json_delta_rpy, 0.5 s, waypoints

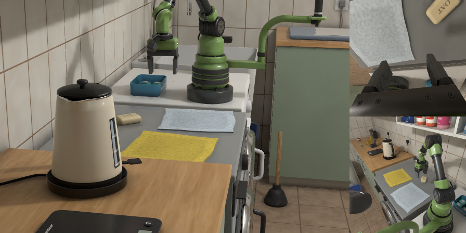R 303 -126 170, -1 3 -100, 4 -100 -3, 70. Camera 2162 223 578, -94 -16 -29, -17 99 1

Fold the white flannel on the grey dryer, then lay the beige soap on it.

{"arm": {"position": {"x": 7.6, "y": 26.6, "z": -122.3}, "rotation": {"roll": 0.8, "pitch": -0.2, "yaw": 1.5}}}
